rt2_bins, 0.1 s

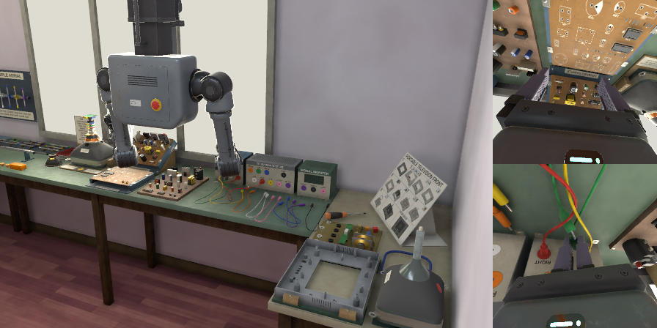R 491 -65 56, 36 16 -92, -40 92 0, 12. L 337 439 184, 39 -1 -92, 2 100 0, 94. Base. Camera -1500 -1006 887, 87 36 -33, 38 -92 0

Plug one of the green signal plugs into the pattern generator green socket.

0 128 128 129 128 128 128 255 128 128 128 128 128 128 0 128 128 128
